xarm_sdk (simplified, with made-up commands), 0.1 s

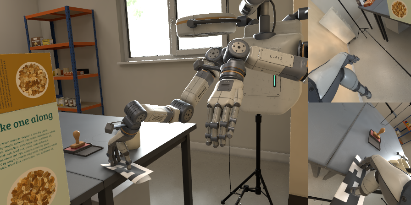R 468 -408 757, -3 6 -100, -17 -98 -5, 70, tips 15 4 124, 21 90 125, 4 89 125, -13 90 122, -27 88 109. L 531 -15 931, 0 0 -100, -100 0 0, 96, tips 15 12 123, 21 -106 124, 4 -106 125, -13 -107 122, -28 -104 102. Camera 1153 202 1136, -82 -54 -17, -54 84 -7
right.set_servo_cartesian([467.8, -408.1, 756.6, -177.0, 2.2, -9.7])
right.set_gripper_position(622)
right.move_thumb(14.8, 4.1, 124.4)
right.move_index(20.8, 89.6, 125.3)
right.move_middle(4.0, 89.1, 125.3)
right.move_ring(-12.5, 90.0, 121.7)
right.move_little(-27.0, 88.4, 109.4)
left.set_servo_cartesian([530.5, -15.4, 930.9, -180.0, 0.0, -90.0])
left.set_gripper_position(850)
left.move_thumb(15.0, 12.0, 123.1)
left.move_index(21.1, -105.6, 124.2)
left.move_middle(4.0, -106.2, 125.3)
left.move_ring(-12.6, -106.9, 121.5)
left.move_little(-28.2, -104.4, 102.2)

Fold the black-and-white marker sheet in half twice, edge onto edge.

right.set_servo_cartesian([465.0, -407.0, 751.6, -176.1, 2.9, -7.9])
right.set_gripper_position(625)
right.move_thumb(14.8, 4.0, 124.4)
right.move_index(21.7, 89.3, 125.4)
right.move_middle(4.1, 89.2, 126.0)
right.move_ring(-12.4, 89.8, 121.6)
right.move_little(-27.8, 91.6, 108.1)
left.set_servo_cartesian([531.0, -15.9, 930.5, -180.0, 0.0, -89.9])
